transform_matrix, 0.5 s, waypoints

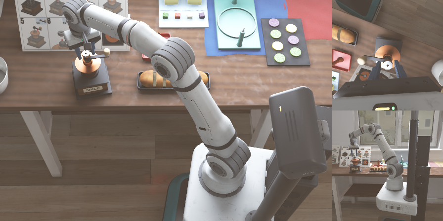R 591 -284 191, 0 0 -100, 82 57 0, 38. Base. Camera 185 652 1533, 6 -49 -87, -99 -16 2
matrix: -0.573 0.819 -0.001 0.591 0.819 0.573 0.001 -0.284 0.002 -0.001 -1.000 0.191; gripper: 0.038
base: 0.000 0.000 0.000

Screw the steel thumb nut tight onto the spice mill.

matrix: -0.991 -0.135 -0.001 0.591 -0.135 0.991 0.000 -0.284 0.001 0.000 -1.000 0.191
